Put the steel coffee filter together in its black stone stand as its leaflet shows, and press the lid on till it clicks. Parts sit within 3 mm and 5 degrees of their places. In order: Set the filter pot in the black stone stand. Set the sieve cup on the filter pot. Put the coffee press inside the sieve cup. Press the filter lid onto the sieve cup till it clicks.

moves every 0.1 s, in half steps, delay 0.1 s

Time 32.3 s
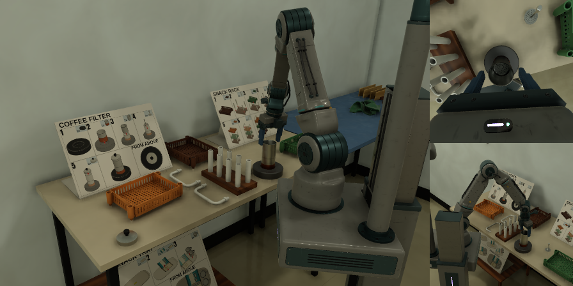C522 R556637604494599512588500547076e558518534

R510468571495500498500
R516492594492500496500
R517518604492500496500
R517536604492500496460
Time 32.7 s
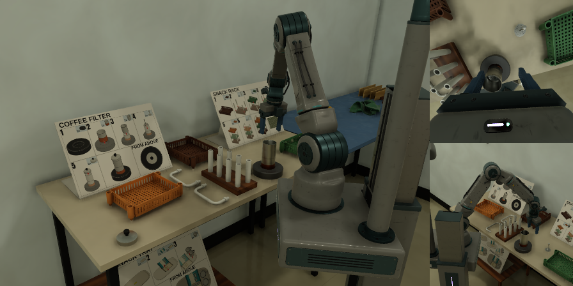C522 R558634621496600507588500547076e557525545

R516546600492500496500
R514552597494500496500
R516560590494500496500
R512562572495500498500
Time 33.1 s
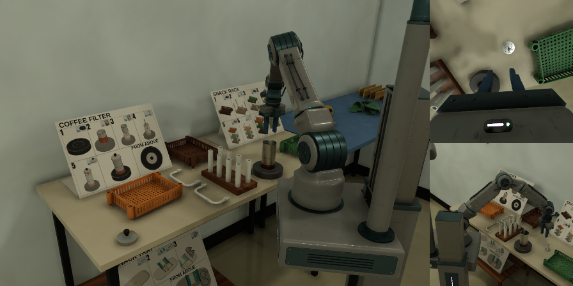C522 R561644641499600502588500547036e556543563

R510564552497500499500
R504556530499500498500
R502544512
R499528504
